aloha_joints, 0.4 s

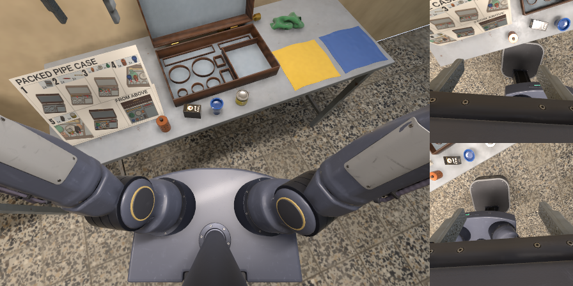R joints -25 17 4 57 -20 115 22, 410 -167 572, 0 0 -100, 0 -100 0, 110. L joints -5 14 3 69 -21 99 5, 446 285 481, 0 0 -100, 0 -100 0, 110. Torso joints 593. Base. Head 0 69. Camera 26 3 780, 36 0 -93, 0 -100 0
[-0.079, 0.237, 0.058, 1.211, -0.365, 1.732, 0.084, 1.00, -0.443, 0.290, 0.064, 0.994, -0.357, 2.008, 0.378, 1.00, 0.593, 0.000, 0.000, 0.000, 0.000, 1.199]

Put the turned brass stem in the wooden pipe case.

[-0.081, 0.241, 0.059, 1.208, -0.366, 1.734, 0.086, 1.00, -0.440, 0.292, 0.063, 0.988, -0.357, 2.011, 0.374, 1.00, 0.593, 0.034, -0.044, 0.041, -0.002, 1.198]
